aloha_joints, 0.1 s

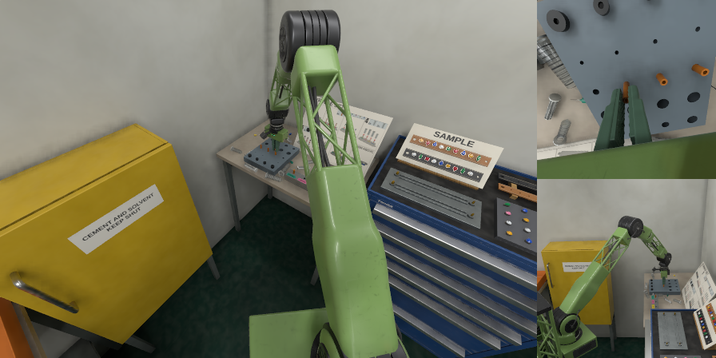R joints -4 48 91 0 40 47, 938 66 55, 1 0 -100, 68 73 0, 8. Torso joints 616. Base. Head -5 44. Camera 22 187 741, 72 -6 -69, -9 -100 0
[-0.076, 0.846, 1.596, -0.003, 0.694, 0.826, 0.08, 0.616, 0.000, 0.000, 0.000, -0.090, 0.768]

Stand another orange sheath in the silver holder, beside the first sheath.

[-0.071, 0.820, 1.610, -0.003, 0.706, 0.821, 0.00, 0.616, 0.000, 0.000, 0.000, -0.091, 0.768]
